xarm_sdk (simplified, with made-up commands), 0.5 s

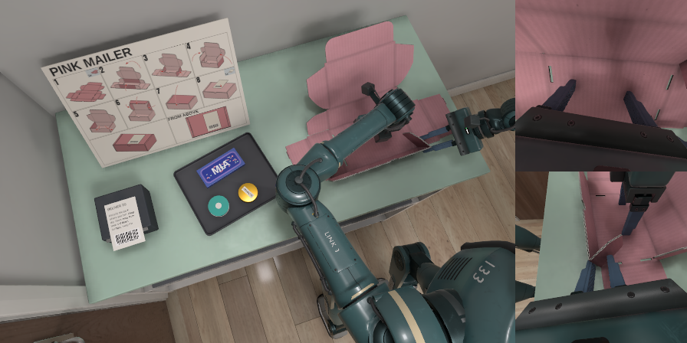R 432 -104 37, 11 71 -69, 96 10 25, 23. L 502 30 16, 10 0 -100, -5 -100 0, 88. Base. Camera 188 422 958, 29 -7 -95, -25 -97 0
right.set_servo_cartesian([431.6, -104.1, 37.4, 160.1, -42.5, 109.5])
right.set_gripper_position(175)
left.set_servo_cartesian([501.7, 29.6, 15.5, -180.0, -5.6, -3.2])
left.set_gripper_position(681)
base.move(0.0, 0.0, 0.0)

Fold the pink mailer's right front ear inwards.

right.set_servo_cartesian([434.2, -93.9, 36.7, 169.4, -44.1, 103.1])
right.set_gripper_position(81)
left.set_servo_cartesian([500.4, 29.1, 4.7, -180.1, -5.1, -2.8])
